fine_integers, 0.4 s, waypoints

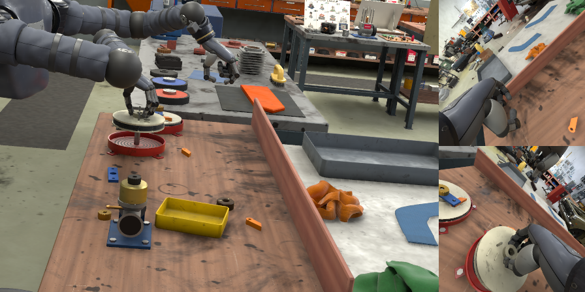R 383 128 113, 1 -2 -100, 98 17 0, 28, tips 15 28 124, 20 70 125, 4 71 125, -12 64 122, -28 66 109. L 600 225 203, 0 0 -100, -100 0 0, 11, tips 17 -29 106, 18 -66 108, 6 -43 74, -10 -40 66, -21 -39 60. Camera 750 -1790 635, -6 95 -29, 99 10 11
38252,12825,11346,20084,23962,-155,2752,1524,2776,12365,2046,6989,12522,415,7066,12516,-1241,6350,12180,-2789,6551,10924,60021,22492,20292,22207,-22206,-5,1106,1727,-2861,10627,1760,-6595,10799,622,-4337,7393,-956,-4019,6634,-2100,-3909,6005

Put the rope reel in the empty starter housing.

38172,12893,8974,20097,24026,-4,1282,1823,5487,11350,1982,5020,11927,471,6087,12208,-1243,6345,12183,-2781,6541,10923,60000,22502,20307,22210,-22207,5,1132,1715,-2841,10629,1705,-6607,10718,613,-4371,7333,-962,-4018,6638,-2099,-3873,5952
